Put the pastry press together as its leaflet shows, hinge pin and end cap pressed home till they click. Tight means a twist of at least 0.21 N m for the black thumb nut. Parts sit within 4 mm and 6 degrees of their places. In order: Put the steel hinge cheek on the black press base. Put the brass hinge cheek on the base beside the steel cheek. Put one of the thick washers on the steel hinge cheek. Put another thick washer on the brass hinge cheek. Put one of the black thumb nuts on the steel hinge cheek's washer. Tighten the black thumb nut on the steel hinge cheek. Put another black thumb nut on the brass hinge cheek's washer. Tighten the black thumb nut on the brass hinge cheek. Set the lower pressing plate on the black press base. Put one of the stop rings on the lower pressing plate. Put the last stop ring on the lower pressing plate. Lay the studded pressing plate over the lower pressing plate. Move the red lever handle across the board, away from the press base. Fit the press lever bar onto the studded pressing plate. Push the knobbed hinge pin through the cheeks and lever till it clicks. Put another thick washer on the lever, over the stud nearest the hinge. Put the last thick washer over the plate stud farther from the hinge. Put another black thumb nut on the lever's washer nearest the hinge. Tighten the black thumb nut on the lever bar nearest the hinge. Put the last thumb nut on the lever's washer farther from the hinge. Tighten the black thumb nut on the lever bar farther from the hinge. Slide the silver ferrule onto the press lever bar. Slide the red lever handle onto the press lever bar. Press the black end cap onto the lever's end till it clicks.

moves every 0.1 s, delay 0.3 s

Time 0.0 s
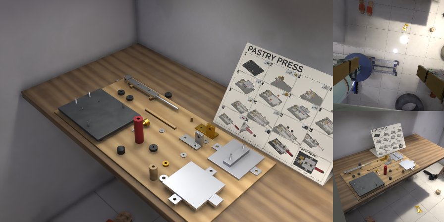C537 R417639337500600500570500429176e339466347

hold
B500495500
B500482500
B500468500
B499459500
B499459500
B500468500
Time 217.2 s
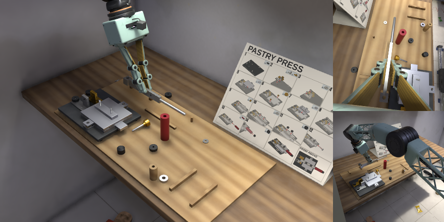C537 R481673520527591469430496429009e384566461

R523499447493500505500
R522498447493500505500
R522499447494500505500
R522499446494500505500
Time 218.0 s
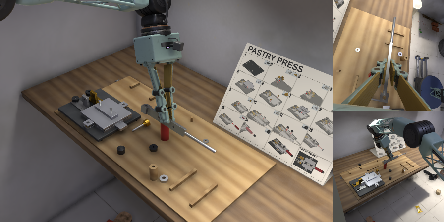C537 R500671474512588454432473432009e402563442

R522528448494500505500
R521532450494500505500
R518532458495500504500
R513529469496499503500
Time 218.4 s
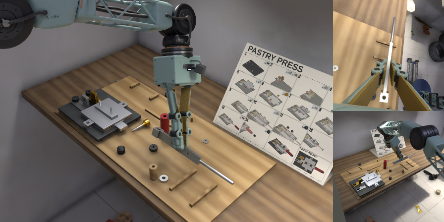C537 R510678451503585447435461435009e413572432

R507520482
R503511493
R501503500499500499500
hold
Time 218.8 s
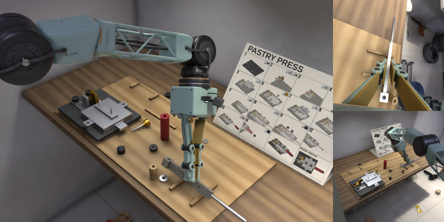C537 R517692434497582442438453437009e422588424

hold
hold
R499501501
R499503501
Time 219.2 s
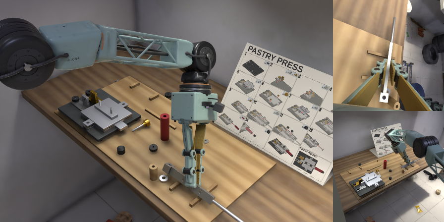C537 R518694433498581441437453438009e422591424

R499503500499500500500
R500504500499500501510
R500502501500500500505
R501500501500500500511
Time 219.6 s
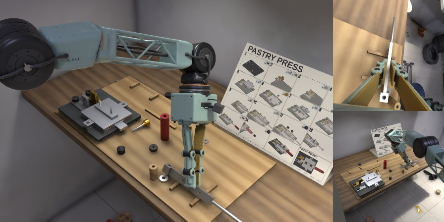C537 R517695433498581441437453438009e422591424

R501499501
R502500502500500500513
hold
R501499501500500500507
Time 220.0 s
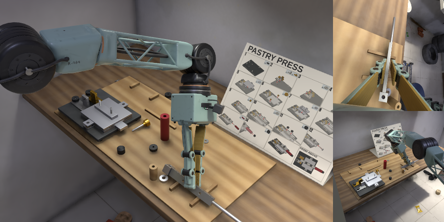C537 R518695434498581441438453438016e423594425

R501498501
R501498501500500500507
R500498500
R500498500499500500504
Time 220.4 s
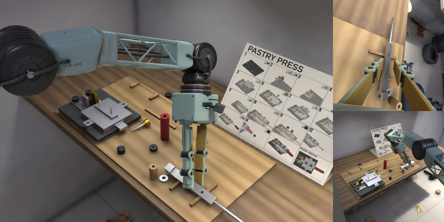C537 R518695434498581441438453438036e423596425

hold
hold
R500499500500500500500
hold
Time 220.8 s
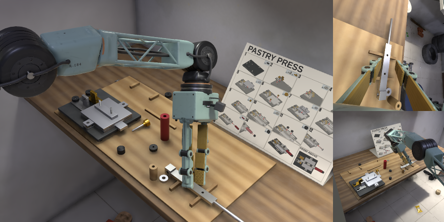C537 R518694434498581441438453438047e423596425

hold
hold
R500501499502500500500
R500501499504500499500
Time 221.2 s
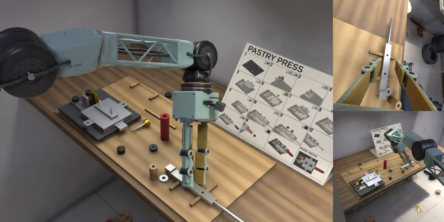C537 R518694435498580441438452438047e423597425

R500500499508501499500
R500501500512502499500
R500501498516502498500
R500501499518502498500
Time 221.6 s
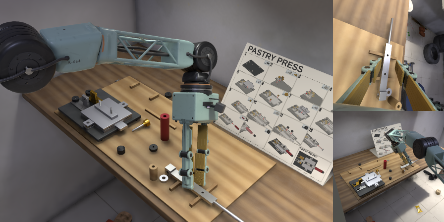C537 R518695434498582443437455437047e423593424

R499500498519503498500
R500501498520503499500
R500500498520503499500
R500500499519503499500
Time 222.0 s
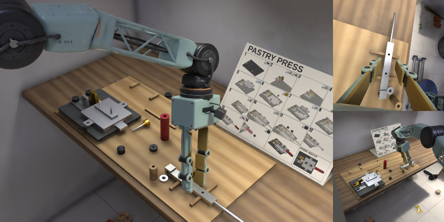C537 R518696434499592461434470431047e423574417

R500501499518502499500
R500500499516502500500
R500500498512502500500
R501500499508501500500
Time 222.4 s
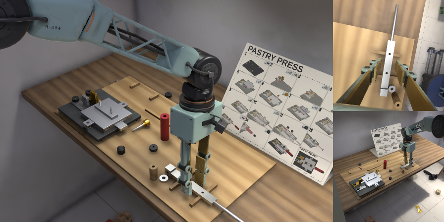C537 R518697433500599485431489429047e424558405

hold
hold
hold
R500500500500500500460
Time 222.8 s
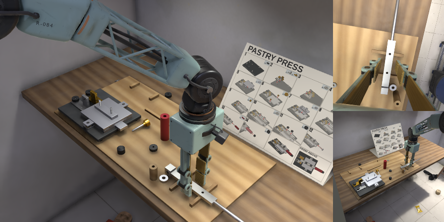C537 R518697432501600499429500429047e424551397

R500500500500500500460
R500500501500500500460
R500500500500500500460
R500500500500500500470
hold
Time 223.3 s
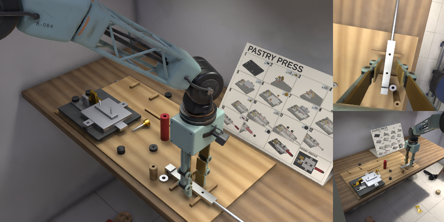C537 R518697432500600500430500429043e424550396

hold
hold
R498492502
R495483505
R488474513
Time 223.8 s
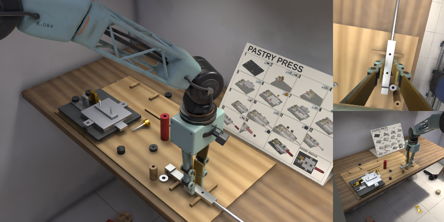C537 R518697432500600499430500429024e424550396

R480470523
R470467534
R463463542
R460469545
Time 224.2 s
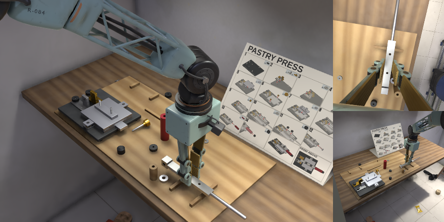C537 R515690436501600500429501429024e421545397

R459479545500500502500
R460490544
R460495545
R460499545
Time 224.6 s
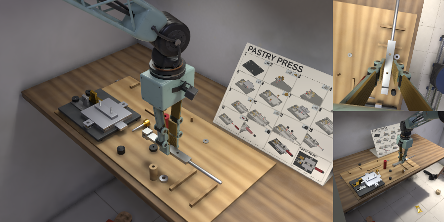C537 R499677454502600499429501429024e410531406

R460499545500500501500
R460498544
R460498545
R460498545
